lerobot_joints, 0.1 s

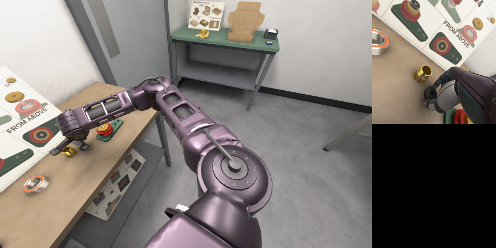R joints 84 37 -96 93 51 -63 66, 594 -115 18, 0 0 -100, 100 2 0, 13, tips 12 21 104, 13 57 105, 5 37 60, -8 34 53, -18 33 48. Torso joints 618. Base. Camera 92 -70 478, 34 -58 -74, -86 -51 0
{"j1.pos": 84.3, "j2.pos": 37.4, "j3.pos": -95.6, "j4.pos": 93.4, "j5.pos": 50.9, "j6.pos": -62.8, "j7.pos": 66.5, "grip.pos": 16, "thumb_x.pos": 12.4, "thumb_y.pos": 21.2, "thumb_z.pos": 104.4, "index_x.pos": 12.6, "index_y.pos": 57.3, "index_z.pos": 105.0, "middle_x.pos": 5.1, "middle_y.pos": 36.7, "middle_z.pos": 59.6, "ring_x.pos": -8.3, "ring_y.pos": 33.8, "ring_z.pos": 53.2, "little_x.pos": -17.6, "little_y.pos": 33.2, "little_z.pos": 48.2, "t1.pos": 617.8, "forward.pos": 0.0, "left.pos": 0.0, "turn_left.pos": 0.0}

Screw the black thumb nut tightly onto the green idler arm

{"j1.pos": 86.8, "j2.pos": 39.1, "j3.pos": -94.5, "j4.pos": 93.9, "j5.pos": 56.2, "j6.pos": -60.9, "j7.pos": 58.0, "grip.pos": 0, "thumb_x.pos": 13.8, "thumb_y.pos": 38.7, "thumb_z.pos": 99.6, "index_x.pos": 14.9, "index_y.pos": 40.4, "index_z.pos": 100.1, "middle_x.pos": 5.1, "middle_y.pos": 36.8, "middle_z.pos": 57.0, "ring_x.pos": -8.3, "ring_y.pos": 33.8, "ring_z.pos": 51.3, "little_x.pos": -16.7, "little_y.pos": 33.1, "little_z.pos": 46.7, "t1.pos": 617.9, "forward.pos": 0.0, "left.pos": 0.1, "turn_left.pos": 0.0}
